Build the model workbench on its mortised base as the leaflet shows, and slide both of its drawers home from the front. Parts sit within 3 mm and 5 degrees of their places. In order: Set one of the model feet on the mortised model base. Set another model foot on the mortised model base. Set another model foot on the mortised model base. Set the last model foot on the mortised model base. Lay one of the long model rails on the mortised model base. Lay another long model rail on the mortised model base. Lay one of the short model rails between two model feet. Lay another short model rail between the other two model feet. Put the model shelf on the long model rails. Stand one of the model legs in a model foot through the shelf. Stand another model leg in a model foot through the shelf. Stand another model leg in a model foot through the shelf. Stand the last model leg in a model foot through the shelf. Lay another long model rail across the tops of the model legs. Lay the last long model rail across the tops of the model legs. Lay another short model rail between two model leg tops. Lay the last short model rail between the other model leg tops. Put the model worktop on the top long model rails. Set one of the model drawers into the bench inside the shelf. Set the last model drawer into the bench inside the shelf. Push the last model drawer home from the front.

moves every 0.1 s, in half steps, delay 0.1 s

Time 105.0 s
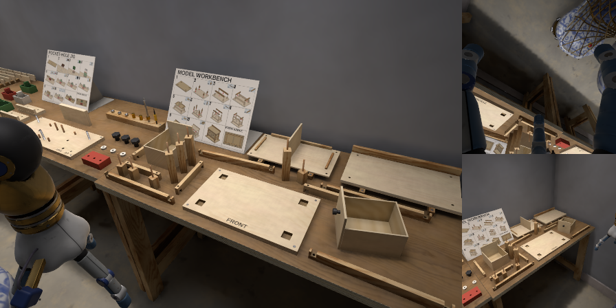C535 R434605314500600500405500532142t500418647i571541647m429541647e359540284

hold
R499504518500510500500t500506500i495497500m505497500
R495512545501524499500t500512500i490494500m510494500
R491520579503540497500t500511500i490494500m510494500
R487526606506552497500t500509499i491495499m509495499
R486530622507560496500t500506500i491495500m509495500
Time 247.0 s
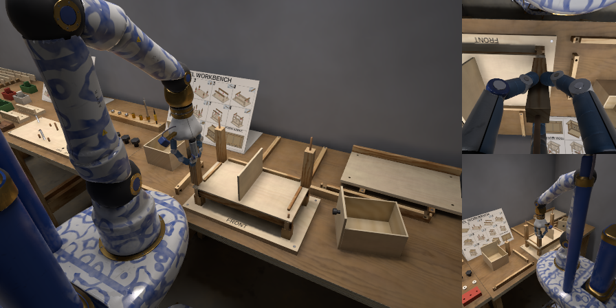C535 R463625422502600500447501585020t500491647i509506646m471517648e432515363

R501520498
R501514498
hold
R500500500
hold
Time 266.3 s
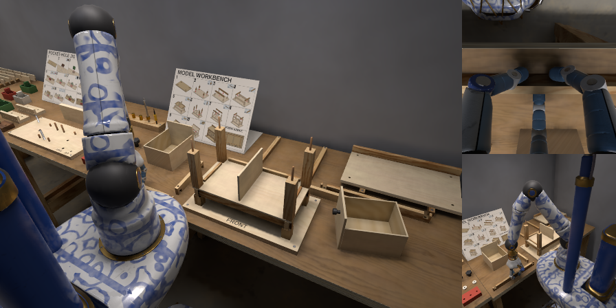C535 R407668448500600500449500586028t500476647i521512647m485509648e422531420

Rm510494496
Rm511494495
Rm510494494
hold
Rt500502499i497502499m509495495
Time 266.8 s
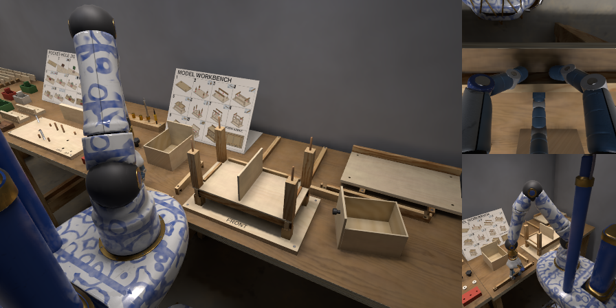C535 R407668448500600500449500586025t500475647i522511647m490506646e422531420

Rm508495496
hold
R500494500
R500470500
R501442498
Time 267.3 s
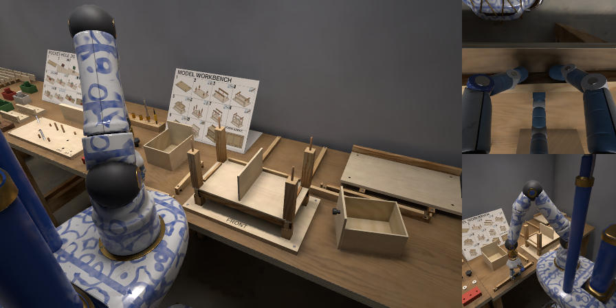C535 R407667448500600500449500586025t500475647i523511647m490506647e423530418

R506412499e522454426
R513392499499502502500e526450407
R518378498
R526374498
R530374498
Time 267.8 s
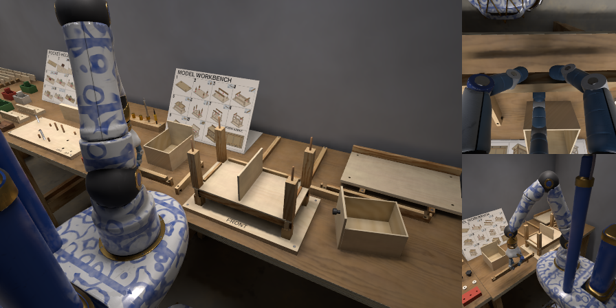C535 R411638448500600500450499587025t500475647i522511647m490506647e429518393

R530374498
R530372498
R530374498
R535376497
R547384498496500499500
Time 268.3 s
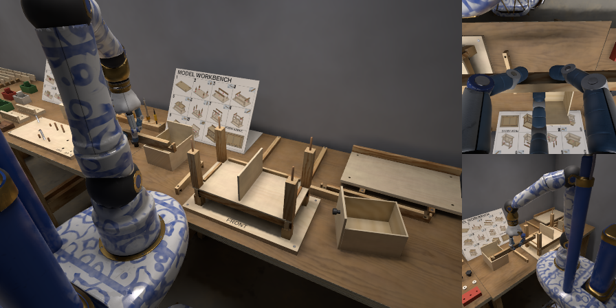C535 R418608447499600500450499587025t500475647i522511647m490506647e430515371

R573412495
R603444493
R623474492497502501500
R628494491
R631504491496502499500
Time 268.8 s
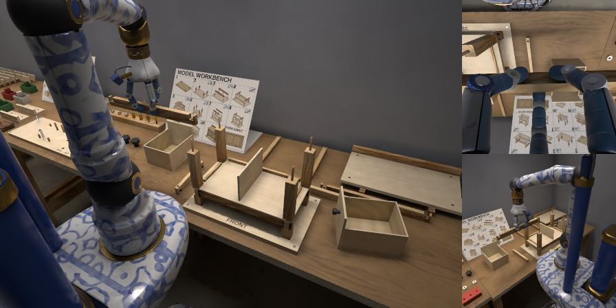C535 R441592445498600498450500587025t500475647i522511647m490506647e431515368

R632504489496502499500
R632504489
R632504489498500499500
R634506490497500498500
R634506490497502498500
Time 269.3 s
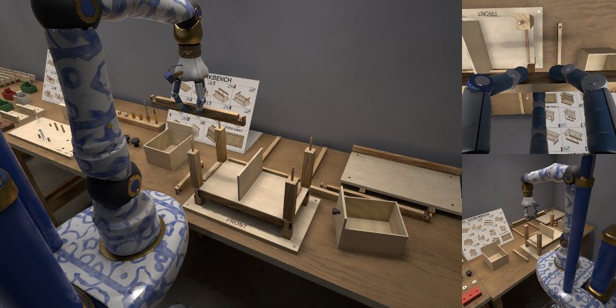C535 R475593443496600496451502587025t500475647i522511647m490506647e437515379

R634506490497502498500
R632508489498502499500
R628516488498502499500
R615526489498500499500
R581534494
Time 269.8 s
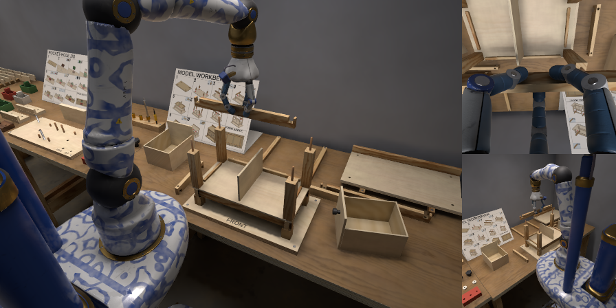C535 R508595441495600494452503588025t500475647i522511647m490506647e451520394

R545536496
R517524499499500497500
R506508499
hold
hold
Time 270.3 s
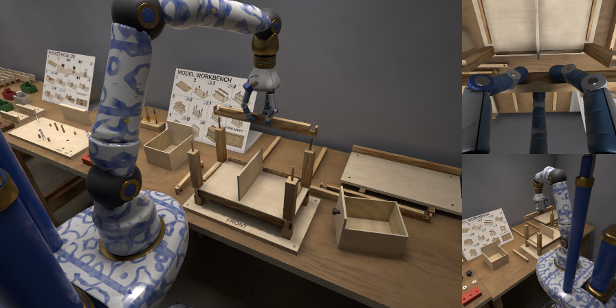C535 R516601440496600493452504587025t500475647i522511647m490506647e455522397

R500502500505502496500
R499504497508502496500
R499506497507500497500
R501506498
R500508500
